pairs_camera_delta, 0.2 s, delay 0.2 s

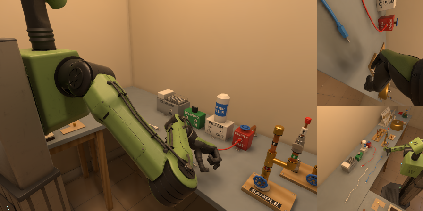R 204 249 685, 30 87 -39, 84 -5 54, 15, tips 17 26 106, 17 68 108, 6 44 74, -10 41 66. Base. Camera 567, 0 -92 -40

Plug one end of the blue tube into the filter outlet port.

position x=-13 y=+15 z=-7 rotation rx=+8.8 ry=+7.7 rz=-0.5 thumb thumb_x=+0 thumb_y=-1 thumb_z=+0 index index_x=+0 index_y=+0 index_z=+0 middle middle_x=+0 middle_y=+0 middle_z=+0 ring ring_x=+0 ring_y=+0 ring_z=+0 | base forward=+0 left=+0 turn_left=+0.0
